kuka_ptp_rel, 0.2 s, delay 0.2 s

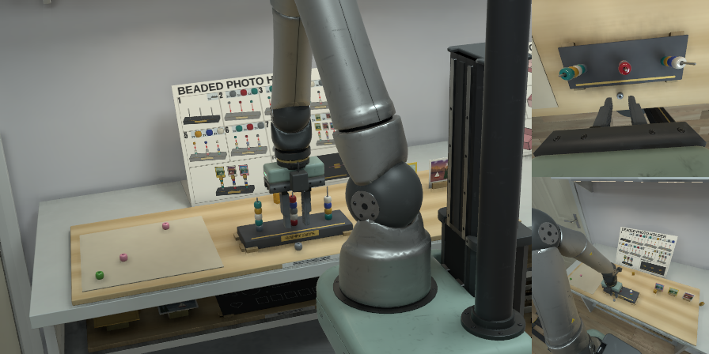R joints 52 16 -29 139 16 28 -6, 103 -318 74, 0 0 -100, -100 -3 0, 28. Torso joints 492. Base. Camera 416 990 682, -18 -92 -36, -97 22 -6

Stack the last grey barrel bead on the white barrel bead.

PTP_REL {A1 0.58, A2 0.61, A3 0.65, A4 0.27, A5 0.87, A6 -0.85, A7 -0.80}
